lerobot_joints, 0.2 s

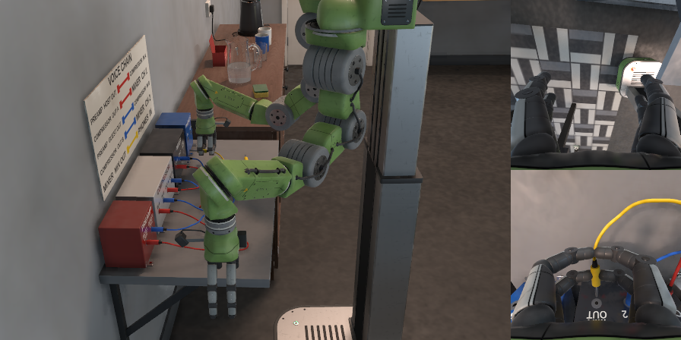R joints 26 -4 39 70 131 131 20, 459 -410 53, 0 0 -100, 6 100 0, 0, tips 19 -8 131, 18 5 131, -18 11 129, -18 -12 130. L joints 54 -15 82 46 118 151 154, 331 503 210, 0 0 -100, 0 -100 0, 126, tips 18 74 147, 18 -74 147, -18 -74 147, -18 74 147. Torso joints 747. Base. Camera 237 1368 962, 2 -87 -48, -100 -1 -3
{"right_j1.pos": 25.9, "right_j2.pos": -4.0, "right_j3.pos": 38.9, "right_j4.pos": 70.0, "right_j5.pos": 131.0, "right_j6.pos": 131.1, "right_j7.pos": 19.6, "right_grip.pos": 0, "right_thumb_x.pos": 18.6, "right_thumb_y.pos": -7.9, "right_thumb_z.pos": 130.7, "right_index_x.pos": 18.4, "right_index_y.pos": 5.2, "right_index_z.pos": 131.1, "right_middle_x.pos": -18.4, "right_middle_y.pos": 10.7, "right_middle_z.pos": 129.3, "right_ring_x.pos": -18.4, "right_ring_y.pos": -12.3, "right_ring_z.pos": 129.6, "left_j1.pos": 53.7, "left_j2.pos": -14.6, "left_j3.pos": 81.9, "left_j4.pos": 45.6, "left_j5.pos": 118.3, "left_j6.pos": 151.2, "left_j7.pos": 154.0, "left_grip.pos": 100, "left_thumb_x.pos": 18.4, "left_thumb_y.pos": 74.0, "left_thumb_z.pos": 146.6, "left_index_x.pos": 18.4, "left_index_y.pos": -74.1, "left_index_z.pos": 146.5, "left_middle_x.pos": -18.4, "left_middle_y.pos": -74.1, "left_middle_z.pos": 146.5, "left_ring_x.pos": -18.4, "left_ring_y.pos": 74.1, "left_ring_z.pos": 146.5, "t1.pos": 746.8, "forward.pos": 0.0, "left.pos": 0.0, "turn_left.pos": 0.0}

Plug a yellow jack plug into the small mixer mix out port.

{"right_j1.pos": 24.8, "right_j2.pos": 0.3, "right_j3.pos": 37.5, "right_j4.pos": 66.1, "right_j5.pos": 130.4, "right_j6.pos": 131.5, "right_j7.pos": 21.2, "right_grip.pos": 0, "right_thumb_x.pos": 18.5, "right_thumb_y.pos": 10.2, "right_thumb_z.pos": 116.3, "right_index_x.pos": 18.4, "right_index_y.pos": -22.4, "right_index_z.pos": 107.5, "right_middle_x.pos": -18.4, "right_middle_y.pos": -13.9, "right_middle_z.pos": 111.1, "right_ring_x.pos": -18.4, "right_ring_y.pos": 13.4, "right_ring_z.pos": 111.1, "left_j1.pos": 53.7, "left_j2.pos": -14.5, "left_j3.pos": 81.8, "left_j4.pos": 45.6, "left_j5.pos": 118.3, "left_j6.pos": 151.2, "left_j7.pos": 154.0, "left_grip.pos": 100, "left_thumb_x.pos": 18.4, "left_thumb_y.pos": 74.0, "left_thumb_z.pos": 146.6, "left_index_x.pos": 18.4, "left_index_y.pos": -74.1, "left_index_z.pos": 146.5, "left_middle_x.pos": -18.4, "left_middle_y.pos": -74.1, "left_middle_z.pos": 146.5, "left_ring_x.pos": -18.4, "left_ring_y.pos": 74.1, "left_ring_z.pos": 146.5, "t1.pos": 746.8, "forward.pos": 0.0, "left.pos": 0.0, "turn_left.pos": 0.0}
